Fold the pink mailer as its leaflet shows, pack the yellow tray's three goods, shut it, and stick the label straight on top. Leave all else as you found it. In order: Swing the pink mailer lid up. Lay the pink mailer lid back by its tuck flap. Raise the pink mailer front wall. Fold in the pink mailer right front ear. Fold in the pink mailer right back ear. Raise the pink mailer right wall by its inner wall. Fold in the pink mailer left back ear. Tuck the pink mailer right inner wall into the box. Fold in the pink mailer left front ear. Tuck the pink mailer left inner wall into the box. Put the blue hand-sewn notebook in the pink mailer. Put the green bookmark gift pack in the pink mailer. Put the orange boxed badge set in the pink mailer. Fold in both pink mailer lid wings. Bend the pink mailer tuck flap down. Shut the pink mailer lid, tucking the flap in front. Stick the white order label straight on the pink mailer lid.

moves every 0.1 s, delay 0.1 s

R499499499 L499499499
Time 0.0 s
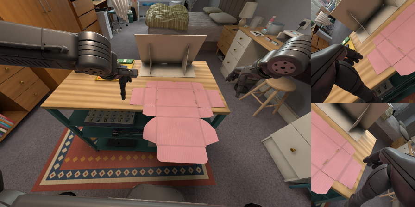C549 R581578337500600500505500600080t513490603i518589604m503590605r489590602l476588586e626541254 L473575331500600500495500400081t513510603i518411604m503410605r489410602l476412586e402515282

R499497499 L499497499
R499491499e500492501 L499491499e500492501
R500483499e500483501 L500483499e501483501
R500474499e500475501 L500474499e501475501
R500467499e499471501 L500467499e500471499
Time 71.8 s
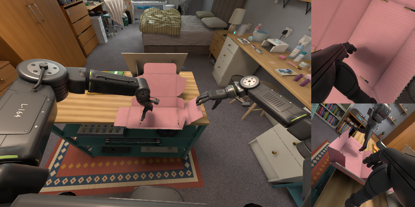C549 R566617344474596502404474513080t513493604i518586605m503586606r489587602l477584588e615576271 L486632338485588455471452417081t512531589i517390589m504387590r489389588l474395570e424550308

R449479500497512480500l500502499 L443498513515517492500
R445489500497511481500 L449504520512519493500
R441502502498510484500 L453508527509521493500e471508480
R442521504499507489500 L457511532508522494500
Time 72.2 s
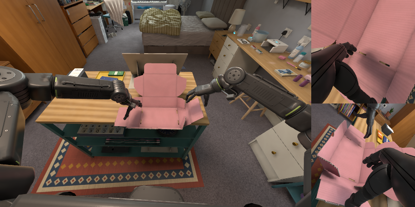C549 R552611344497600499403497526080t513493604i518586605m503586606r489587602l477585588e614570277 L468631342486596474452471417081t513531589i517390589m504390590r490389588l474395570e405550298

R445536505 L459512535508523494500
R448547505 L460513536508523494500
R451552505500501500500 L460513536508524494500
R455556503 L460513537507524494500
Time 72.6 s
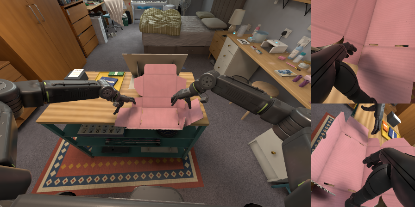C549 R534621346507600498405507532080t513493604i518586605m503586606r489587602l477585587e603574286 L455636353488598485431481430081t513531589i517390589m504390590r490389588l474395570e400555294

R461558502 L462515540507523494500
R473557500e473526508 L473520547506518495500
R484552499 L488525550505513496500
R494543499 L512522536
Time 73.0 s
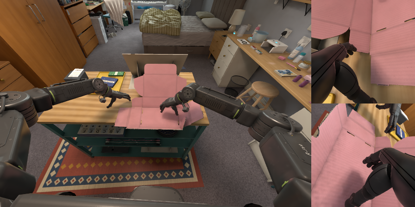C549 R521638347507600497406508532080t513493604i518586605m503586606r489587602l477586587e593583291 L443641367492599493415490449081t513531589i517390589m504390590r490389588l474395570e403566295

R499534499 L530514515502505500500
R500521498 L528499490501506502500e505495504
Rm500501500 L517487472500509504500e482481494
L511480462499511505500e472474490
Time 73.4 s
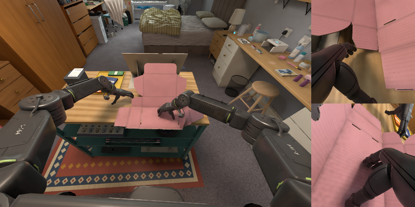C549 R518648347505600499406505532080t513493604i518586605m503585604r489587602l477586587e589587291 L448646375493600496411492455081t513531589i517390589m504390590r490389588l474395570e414573301

L516479458498511505500e474472490
Rm501502502 L528480461497508505500i503500501e484474494
Rm501503503 L538482467497504505500
L542487477497500504500i503499500
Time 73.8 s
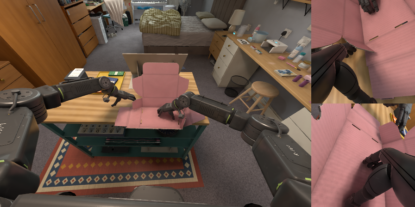C549 R518649348504600500406504533080t513493604i517586605m503584603r489587602l477586587e590587291 L453639364488599497407487465081t513531589i516391590m504390590r490389588l474395570e406564299

Rm501504504 L540492486498498503500
L528497493
L516499497i499500500
Rm500505502 Lm501498500
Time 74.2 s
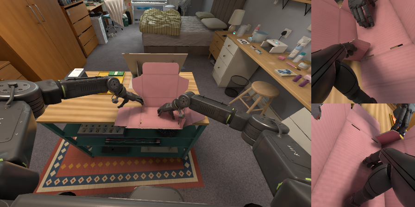C549 R518648348503600500406503533080t513493604i518586605m503584605r489587602l477586587e589587291 L465636358483598494408482465081t513531589i519390590m503391591r490389588l474395570e408560301

hold
Rm500505502
hold
Rm500506502
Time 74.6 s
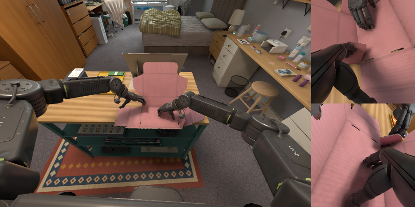C549 R518648348503600500406503533080t513493604i518586605m503585605r489587602l477586587e589587291 L466636358484598494408483465081t513531589i518390590m503389591r490389588l474395570e408559302

L500500501m500499499
L501500502
Rm500507502
hold
Rm500507501
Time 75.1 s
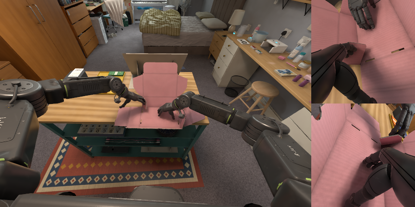C549 R518648348503600500406503533080t513493604i518586605m504585606r489587602l477586587e589587291 L466636358484598494408482465081t513531589i518390590m503389591r490389588l474395570e409560302

hold
Rm500507500
Rm500508500 Lm500500499
L490502502500501499500
L474503505501503499500
L461506511501503498500
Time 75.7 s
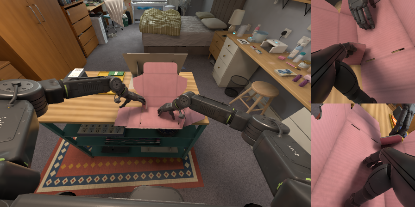C549 R518648348503600500406503533080t513493604i518586605m504586605r489587602l477586587e589587291 L466636358484598494408483465081t513531589i518390590m503389590r490389588l474395570e408560302

L454510519501501497500e492514493
R501499498 L459512524502496495500m500500501e497515496
R502477498 L470513525503490494500
R507455497m500507501 L484510522505485494500
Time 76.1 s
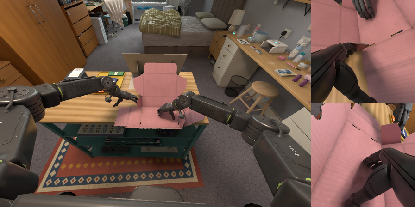C549 R518648348503600500406503533080t513493604i518586605m503586605r489587602l477586587e590587291 L454638363487599495407486466081t513531589i518390590m503389590r490389588l474395570e405564299

R515436495m500499500 L495506516506481494500
R525431492m500495500 L503502511506479494500
R531432490m500494499 L508502508506478494500
R537437490500502501500e532470487 L510503509506478494500
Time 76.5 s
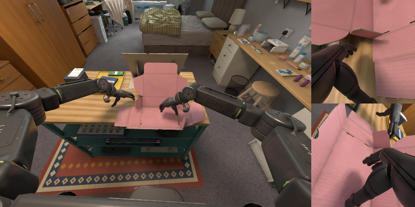C549 R522632346506600499406506533080t513493604i518586605m503590606r489587602l477586587e596580290 L450641368495600498414495449081t513531589i518390590m503389591r490389588l474395570e405566296

R543444490500505504500e537474478 L510504510506478494500e503493503
R546456490502509508500e540481469 L510503510506479494500e507489507
R547471489503514512500 L509502509506479494500e511484511
R545484489504517514500 L509502508506479494500e513483511
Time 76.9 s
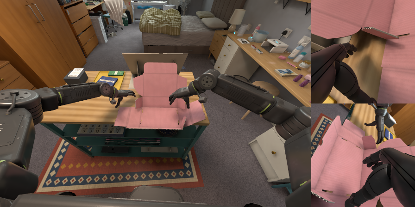C549 R535613344503600500407503537080t513493604i518586605m503586605r489587602l477586587e608571283 L453643372501600504430503429081t512531589i518390590m503389591r490389588l474395570e405564297

R543493489504518515500 L509502507505480494500e512492510
R542497490505518515500 L509501506505483494500e507502505
R541499490505518515500 L506501504503489496500
R541499490505519515500
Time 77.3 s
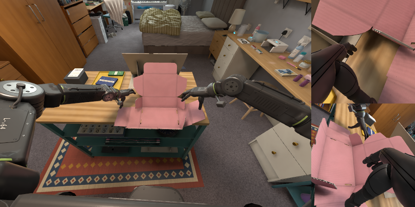C549 R548609341487599506417486554080t513493604i518586605m503586605r489587602l477586587e619570269 L456643376505599510448511416081t513531589i518390590m503389591r490389588l474395570e407560300

R541499489505519516500
R540500489506519516500
R536502489506519516500
R530505488506519515500
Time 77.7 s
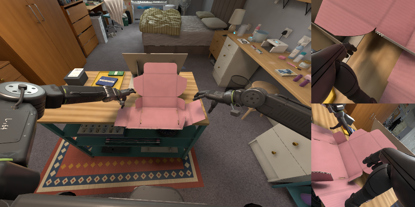C549 R561609338472595516434469568080t513493604i518586605m503586605r489587602l477586587e627567253 L457644377506599512452514413081t513531589i518390590m503389591r490389588l474395570e408561300

R522510488505519515500
R514514488505519515500
R507517488505519515500
R503519487505518515500e500510484
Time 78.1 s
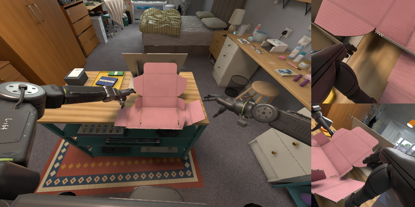C549 R569612335461587529456455578080t513493604i518586605m503586605r489587602l477586587e630564242 L456644377506599512452514413081t513531589i518390590m503389591r490389588l474395570e408561300

R501520487505518514500e499516485
R501521487505518515500
R502521486505519515500
R501522486505519515500
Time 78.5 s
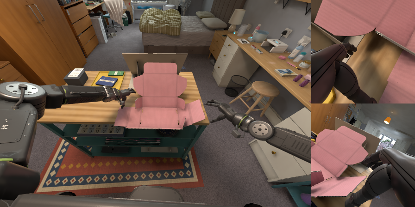C549 R569617332454578542481445581080t513493604i518586605m503586605r489587602l477586587e630567237 L457644377506599512452514413081t513531589i518390590m503389591r490389588l474395570e408561300

R499523486505519515500
R494525487505518515500
R480529489505515512500
R470530492504511509500
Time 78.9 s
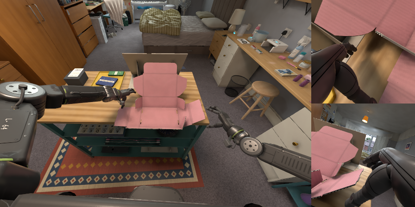C549 R569624329452567556508440579080t513493604i518586605m503586605r489587602l477586587e629573234 L457644377506599512452514413081t513531589i518390590m503389591r490389588l474395570e408561300

R473523495502507505500
R483513497
R493504498
Rr500499500
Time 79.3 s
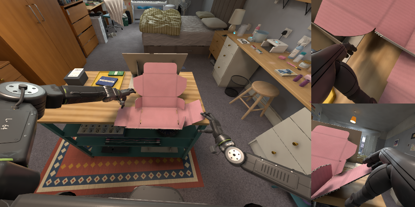C549 R562632327453561563521438576080t513493604i518586605m503586605r489587602l477586587e624586234 L457644377506599512452514413081t513531589i518390590m503389591r490389588l474395570e408561300

hold
hold
Rr500499500
L500499498
R500499498r501498500 L500498497
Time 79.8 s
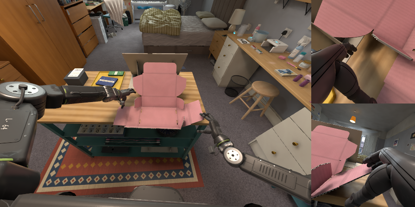C549 R561632327453562563521438576080t513493604i518586605m503586605r489587602l477586587e624587234 L457644377506599512452514413081t513531589i518390590m503389591r490389588l474395570e408561300

hold
R500499498 L500499497
hold
Rr499500500
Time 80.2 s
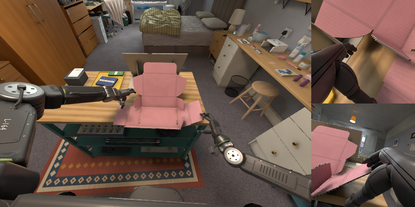C549 R561632327453562563521438576080t513493604i518586605m503586605r490586602l477586587e624586234 L457643376506599512452514413081t513531589i518390590m503389591r490389588l474395570e407561300

hold
Rr500501500 L500499499t499500501i501501501m500501502r500501501l498500500
Lt487491507i505492493m500506507r499506507l498508509
Lt488484510m500512507r499515509l500509510
Lt491485509i503492493m500516506r499517508l501509509
Lt498490506i501496497m499514506r498518507l500514510
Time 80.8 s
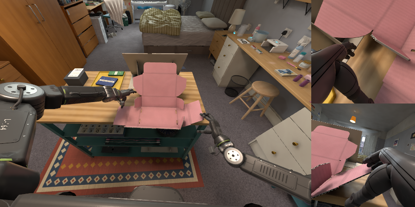C549 R561632327453562563521438576080t513493604i518586605m503586605r490586602l477586587e624586234 L457643376506599512452514413081t503524595i521384585m503395597r489395594l473401577e407562300

Li500497498m499517504r496518505l496515510
Lm500518502r497518503l495516508
Lm501518501r500518502l497517506
Lm501518499r502518500l500517505
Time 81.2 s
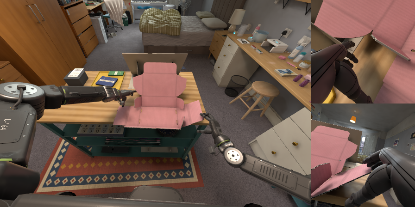C549 R561632327453562563521438576080t513493604i518586605m503586605r490586602l477586587e624586234 L457643376506599512452514413081t501514600i522380582m502412602r486415601l471415587e407561300

Lm501517497r502517498l503516503
Lm501517496r502517497l505515501
Lm500516494r502516495l506515500
Lm500515493r502516494l506515498
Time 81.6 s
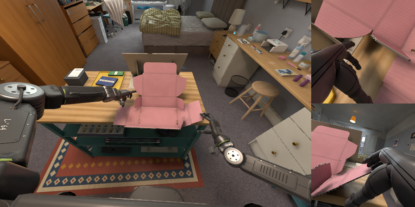C549 R561632327453562563521438576080t513493604i518586605m503586605r490586602l477586587e624586234 L457643376506599512452514413081t501514600i522379581m504438599r488440600l472438593e407562300

Lm500514492r502515492l506514497
Lm500513491r502514491l506514495
R502498499500499499500 L501501498500501500500m500511490r502513490l505513494
R512494498499495496500 L503506497498504501500m500510489r502511489l505513493e512493508
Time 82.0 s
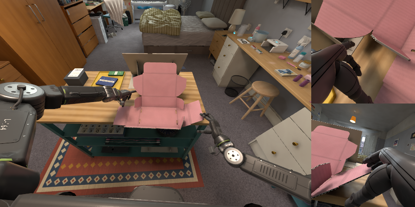C549 R561632327453562563521438576080t513493604i518586605m503586605r490586602l477586587e624586234 L457643376506599512452514413081t501513601i522379581m505456590r490460591l479456590e407562300

R522490498498490492500 L505510498496507502500m499509489r502510488l505512492e522490514
R526490498497485488500 L504512499496507503500m501508488r501509488l505511491e520495512
R524492499497483486500 L503512500498506502500m501506488r501507487l504507492e513505507
R521494498496482484500 L502513499m501505488r501506487l503504494e505514501
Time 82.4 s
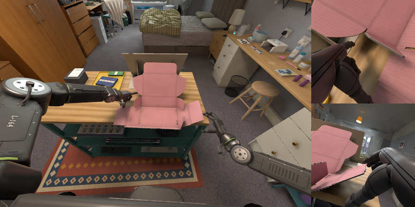C549 R566630326452566558510438578080t513493604i518586605m503586605r490587602l477586587e627579234 L458646376505599508447510416077t501514600i522379581m504468576r492473577l484472581e412560303

R519495498496481484500 L500513498m500503489r500503490l502502495
R519496498496481483500 L499509498500501500500m500501491r500501492l502501495
R519497498496481483500 Lt503499501m500499493r500499494l502501496
R519498499495482483500 Lt507498502m500497495r500498494l502500496
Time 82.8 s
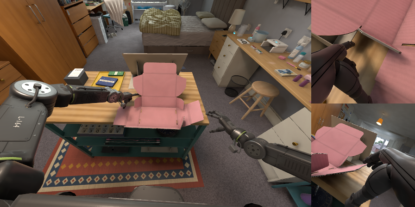C549 R573629326453576545482442579080t513493604i518586605m503586605r490587602l477586587e629569235 L458649376504600507444509418076t500515600i522379581m505473562r493478563l485477573e413563303

R517498499494484483500 Lt511497503m500497496r500498495l501500496
R514503497493490484500 Lt513495503m500496497r499498495l501500496
R510507496492497485500 Lt511493504m500496497r499497496l501500496
R504510496493505490500 Lr499497496l501499495
